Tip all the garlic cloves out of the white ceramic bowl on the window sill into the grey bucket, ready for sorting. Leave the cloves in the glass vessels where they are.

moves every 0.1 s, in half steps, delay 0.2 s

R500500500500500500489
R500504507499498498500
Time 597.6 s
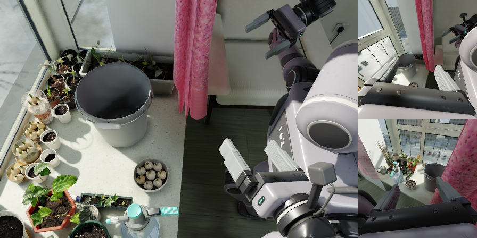C556 R563639411415536462453478585094e608682467 L536613310471525592591537519094e533662229

R500512517497496500471
R498528518489486498500
R496544508479472498460
R491556491470460499478
R489564474463454504477
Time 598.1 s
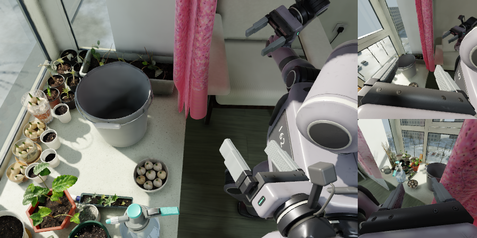C556 R562645414420533450443486581054e606695463 L537613310471525592591537519094e533662229

R486572459460452506500
R481578448461450510489
R477584438466456511500
R472590432476462512500e519576360
R466592431491470509500e541542398
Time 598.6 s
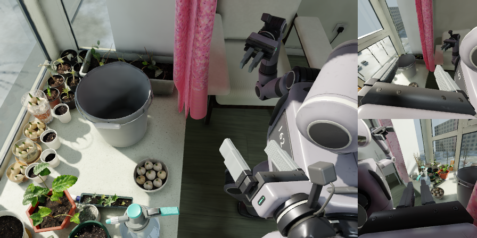C556 R557665402451504413413504549020e601730430 L536613310471525592591537519094e533662229

R462596431503480505500e554520438
R458598432518488502500e543508463
R453600433529496499500
R450602435541502496500
R447602437550508492500
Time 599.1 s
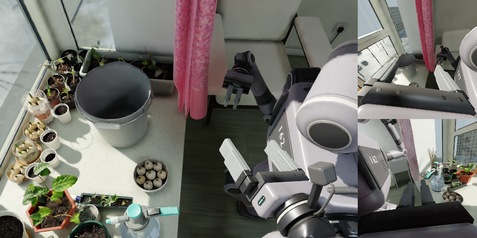C556 R547690383467508406405497533020e611736411 L536613310471525592591537519094e533662229

R443602440558512489500
R440600445563514485500e460500513
R439594450565516484500e436498510
R436590454565516484500e417494514
R433584456562516481500e394480533
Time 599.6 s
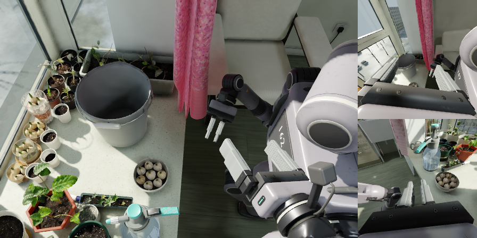C556 R532717365464556425407490536020e603736411 L536613310471525592591537519094e533662229

R428582460561516479500e369460540
R423580466557514480500e363448527
R418574470546512482500e371442507
R420560476531510488500e396444497
R423546481517508493500e427454493
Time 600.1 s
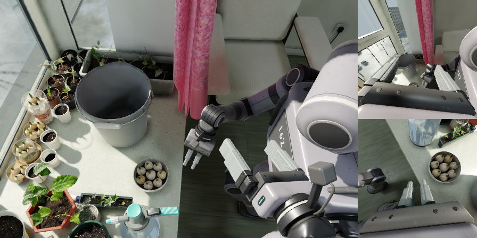C556 R513738353472590467409486539020e571726416 L536613310471525592591537519094e533662229

R436532489e456472489
R453518496
R472508502
R485502503
hold
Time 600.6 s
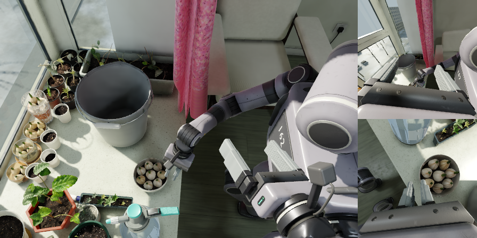C556 R499746349474593475410486541020e560720413 L536613310471525592591537519094e533662229

R497500502
hold
hold
hold
R498502501
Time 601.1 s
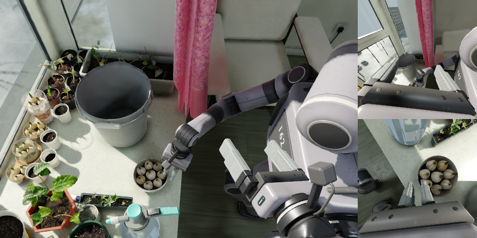C556 R498746349474593475410486541020e559720413 L536613310471525592591537519094e533662229

R498508501
R497512500
R497510500
R497510500501498502500
R497512500
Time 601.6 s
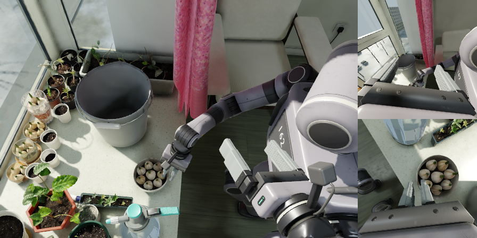C556 R498748349473593475410486541020e560720413 L536613310471525592591537519094e533662229

R497512500
R498510497
R498510497500498500500
R496510498
R496510498
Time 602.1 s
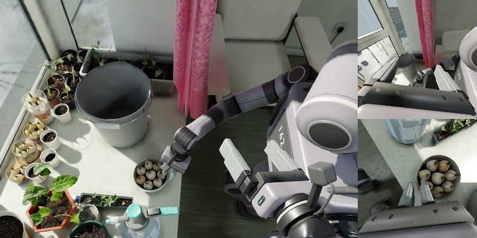C556 R497751349473593475410485540020e560720413 L536613310471525592591537519094e533662229

R496510498
R499510498
R499510498
R500510497
R504508495
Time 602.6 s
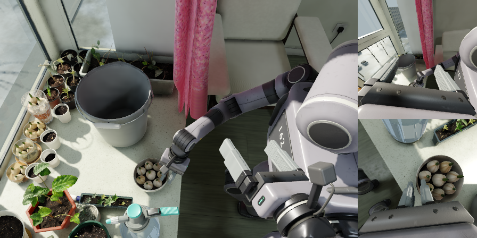C556 R496753349473593475410485540020e560721412 L536613310471525592591537519094e533662229

R507506495
R503508498
R500512500
R497512502
R496512505
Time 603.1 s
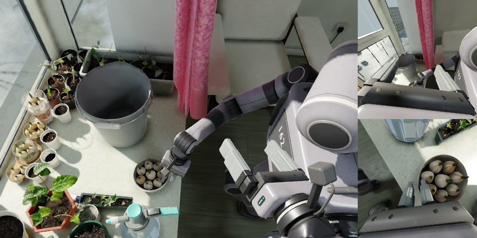C556 R497756348473593475410485540020e561721412 L537613310471525592591537519094e533662229

R493508507
R491506509
R489506508
R490508507
R495508506
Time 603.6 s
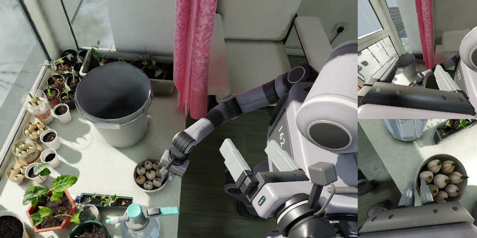C556 R495756349473593475409484540020e561721412 L537613310471525592591537519094e533662229

R499508506
R505508504
R509510503
R512510499
R512506496
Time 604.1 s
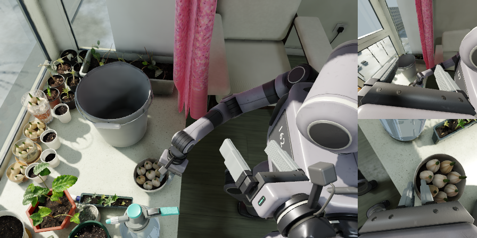C556 R495757349473593475410484540020e561721413 L536613310471525592591537519094e533662229

R508510497
R502512499
R498510501
hold
hold
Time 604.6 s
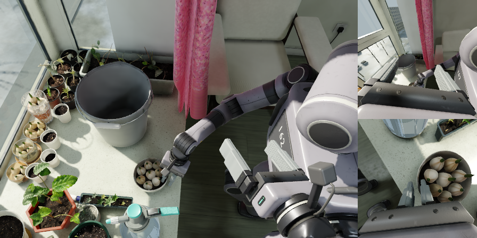C556 R497759349473593475410484540020e562722413 L536613310471525592591537519094e533662229

R500500500500500500480
hold
hold
hold
hold
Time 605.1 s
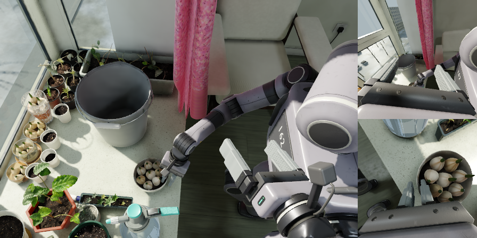C556 R497759349473593475410484540013e562722413 L536613310471525592591537519094e533662229

hold
hold
hold
R500488500
R499472498e495498496
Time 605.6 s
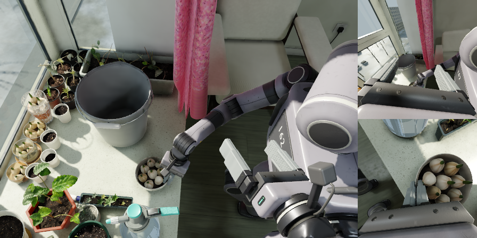C556 R497759349474593475409485540007e562722413 L536613310471525592591537519094e533662229

R494442499e487490495
R492420499
R478400496500506503500
R464390491500512503500e443452484
R453386484498522504500e434434485
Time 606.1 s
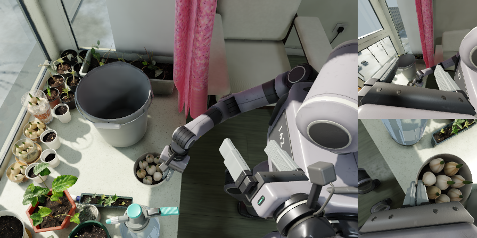C556 R495743349474593475410486542007e556718411 L536613310471525592591537519094e533662229

R447388481495530506500e435424484
R448396478487534509500e454442479
R449402479482536513500e465452485
R450406481479536515500e472454491
R449406482477534516500e476458487
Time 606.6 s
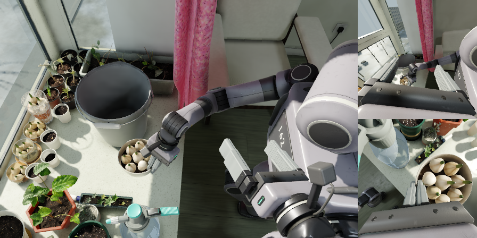C556 R482715343463590476426487566007e542701406 L536613310471525592591537519094e533662229

R448408488476534514500
R444406497475534513500
R439404518478534510500
R435406540482534505500
R436424566487532499500
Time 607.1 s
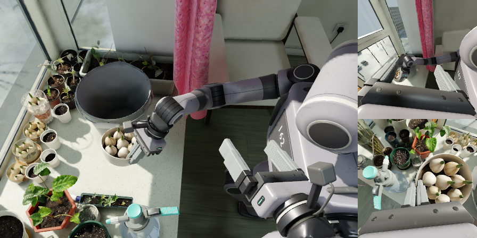C556 R467691342446579472452498588007e536690402 L536613310471525592591537519094e533662229

R442446584492528496500
R454472588498520497500
R469488578499512498500
R481496557500506500500e503500518
R489498537e502502510
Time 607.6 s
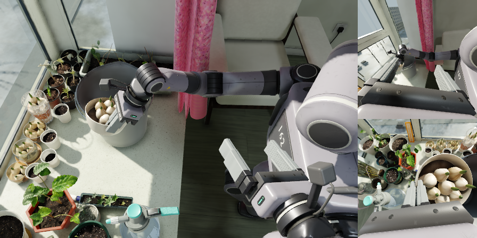C556 R453679362443579477472507596007e533679406 L536613310471525592591537519094e533662229

R496500515
R500498507
R501498502503500500500
hold
hold
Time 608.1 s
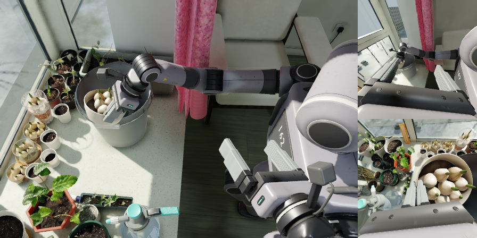C556 R452679367443579478473507596007e534679408 L536613310471525592591537519094e533662229

R497490500496502505500
R491480501487504509500
R478466500471506511500
R467458498458508510500
R455458502454514510500
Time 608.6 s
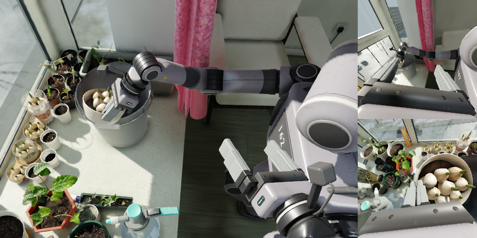C556 R449675367439573471475517595007e534680409 L536613310471525592591537519094e533662229

R449462511454520510500
R449472525454522515500
R451480539458526520500
R461490552463528524500
R471494557468528527500e522560507
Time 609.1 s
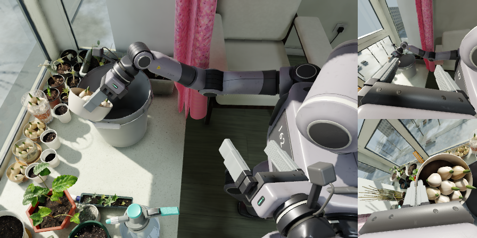C556 R436668372425549456486554583007e535684409 L536613310471525592591537519094e533662229

R482500561472526529500
R491500560475524530500
R501500558476520529500
R508500550477518530500
R514500541479516529500
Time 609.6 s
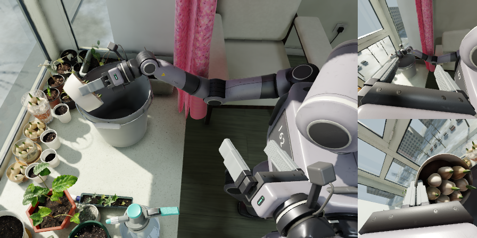C556 R432668387407516466487572568007e542700411 L536613310471525592591537519094e533662229

R520498535479514526500
R523496533479512526500
R523496530477512526500
R523494526476512524500
R525492522476510524500
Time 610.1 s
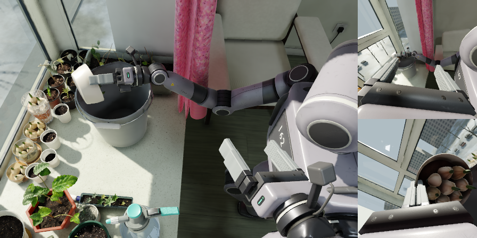C556 R436669397403487479477581554007e552713408 L536613310471525592591537519094e533662229

R524494520477510523500
R523498518478508520500
R516498513481506515500
R511500509488504511500
R507498503495502506500
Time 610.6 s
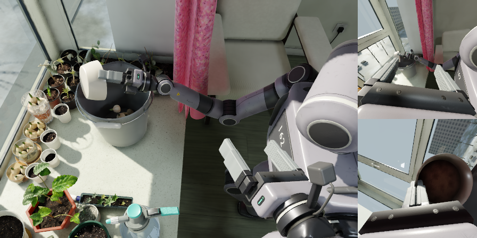C556 R442668403406466491466585539007e558720403 L536613310471525592591537519094e533662229

hold
R500498500500500503500
hold
hold
hold
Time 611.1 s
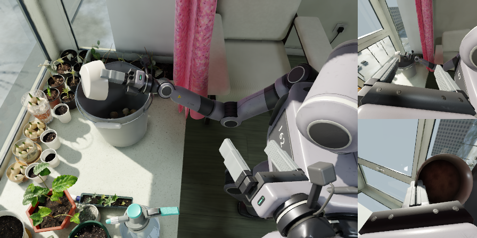C556 R443668403407464493464586537007e558721403 L536613310471525592591537519094e533662229

hold
R500496497
R500494497
R502494499498500501500
hold
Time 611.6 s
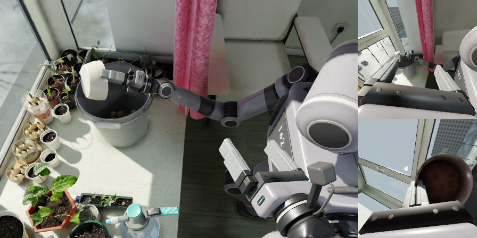C556 R443668403407464493464586537007e558721403 L536613310471525592591537519094e533662229

hold
hold
R488496494501498494500
R472492488502494486500
R455488480503486473500e453458489
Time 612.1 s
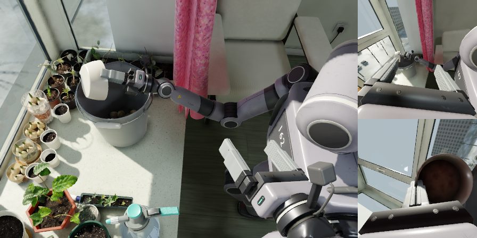C556 R442668403406466493466587537007e557720401 L536613310471525592591537519094e533662229

R443488474503480462500e438438499
R443484457500472454500e434420510
R452482441498464452500
R478482423498458455500
R504482407500454458500
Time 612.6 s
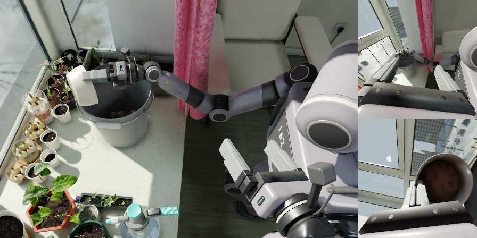C556 R428664393404501471491594533007e542702401 L536613310471525592591537519094e533662229

R529484392506450467500
R546488385514446478500
R564502385523444494500e490476478
R574512393528446509500
R582530401530448523500
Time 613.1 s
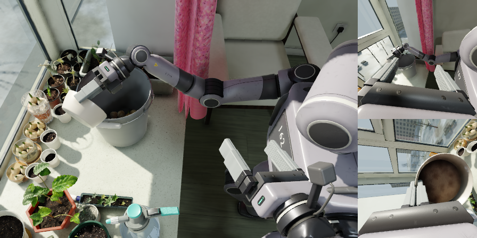C556 R437662365431529434499591541007e535687400 L536613310471525592591537519094e533662229

R584546414532452529500
R580564430535456532500
R575576440537458535500e528558495
R570586456541462537500e530558501
R564588470544468535500
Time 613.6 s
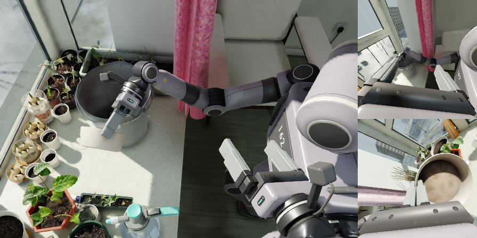C556 R458675344455539420457569558007e540698398 L536613310471525592591537519094e533662229

R560594485547472533500
R557600494551474531500
R555604506554476526500
R554604514555478520500e528528529
R553604519558478513500e523520526
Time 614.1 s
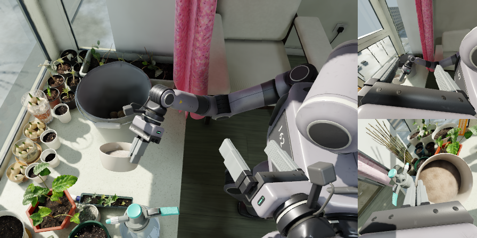C556 R474701340460562432427523564007e548711404 L536613310471525592591537519094e533662229

R553604524559476508500e516512526
R555604530558474499500e510504525
R556604532554474494500e509504520
R550602526543478495500e516512516
R541602517528486498500e526522513
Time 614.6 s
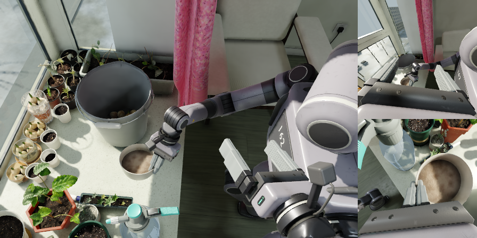C556 R489730347470588465413489548007e553714411 L536613310471525592591537519094e533662229

R528590509514494500500e530524508
R515572504506498501500e527522503
R506554501
R503542500
R500532500
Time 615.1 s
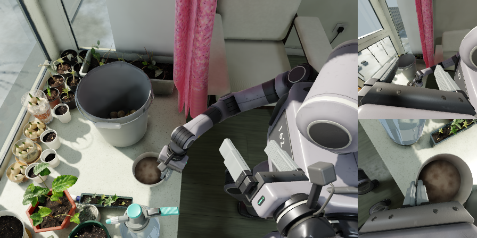C556 R495753350474593475409485540007e560720413 L536613310471525592591537519094e533662229

R500522500
R500514500
R500508500
hold
hold
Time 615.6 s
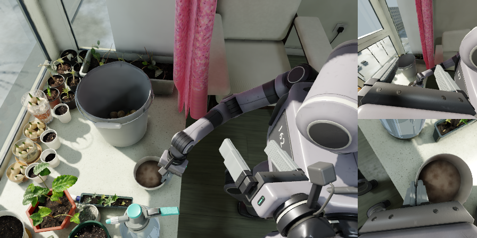C556 R495759350473593475410485540007e561721413 L536613310471525592591537519094e533662229

hold
hold
hold
hold
R498500501
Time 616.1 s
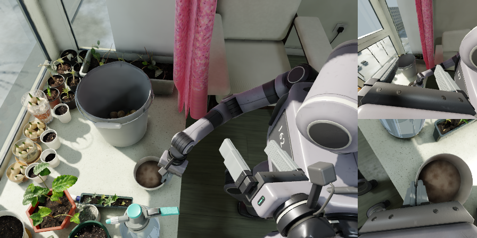C556 R495759350473593475410485540007e561721413 L536613310471525592591537519094e533662229

hold
hold
R500502500500500500520
hold
hold
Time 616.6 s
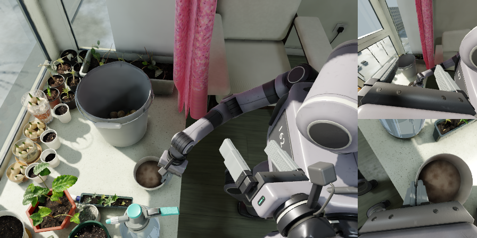C556 R495759350474593475410485540007e561721413 L536613310471525592591537519094e533662229

hold
hold
hold
R500498500500500500506
R501488502
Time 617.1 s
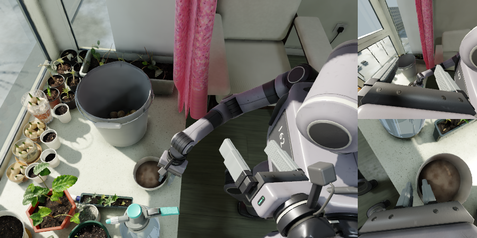C556 R495759350474593475410485540027e561721413 L536613310471525592591537519094e533662229

R505476504500500500517
R510458508
R513440508498500501522
R512422504495500506500
R512414499489500512517e500496514
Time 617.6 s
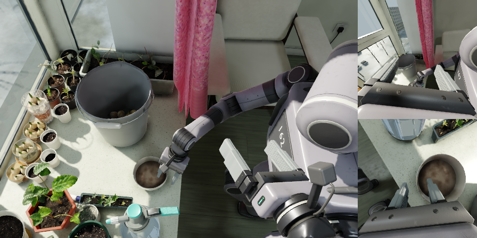C556 R497750351473593475410485540072e560719415 L536613310471525592591537519094e533662229

R511418495488498514500
R510430493489500512506
R505448494494500509500
R504468495
R502486499
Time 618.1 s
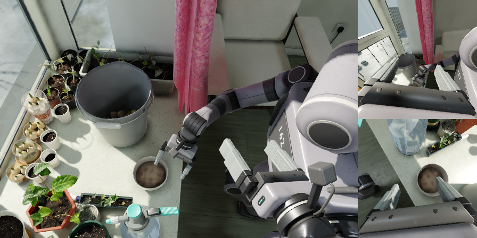C556 R500731350463587467412478541094e559718418 L536613310471525592591537519094e533662229

hold
hold
hold
hold
hold
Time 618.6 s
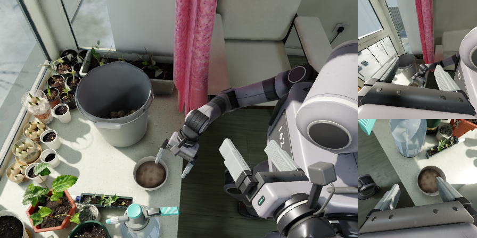C556 R500729350463587467412478541094e559717418 L536613310471525592591537519094e533662229

hold
hold
hold
hold
hold
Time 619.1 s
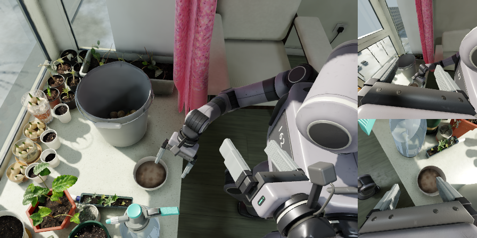C556 R500729350463587467412478541094e559717418 L536613310471525592591537519094e533662229

hold
hold
hold
hold
hold
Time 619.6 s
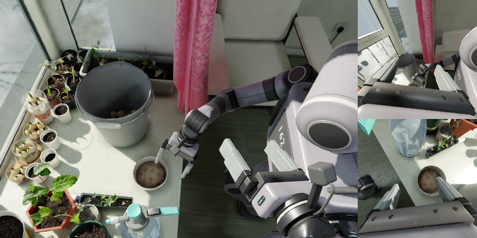C556 R500729350463587467411478541094e559717418 L536613310471525592591537519094e533662229

hold
hold
hold
hold
hold
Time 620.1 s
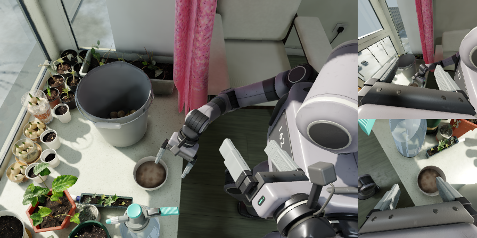C556 R500729350463587467411478541094e559717418 L536613310471525592591537519094e533662229

done
